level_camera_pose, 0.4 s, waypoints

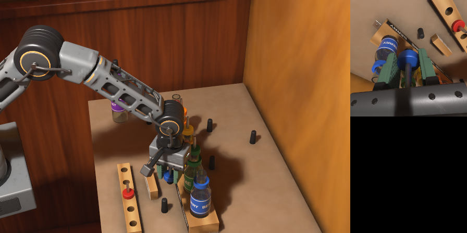R -14 970 959, 0 100 0, -92 0 39, 33. Base. Camera 1178, 0 63 78, 100 0 0
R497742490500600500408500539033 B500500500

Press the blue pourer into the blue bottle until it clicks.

R513732493500600500420500559000
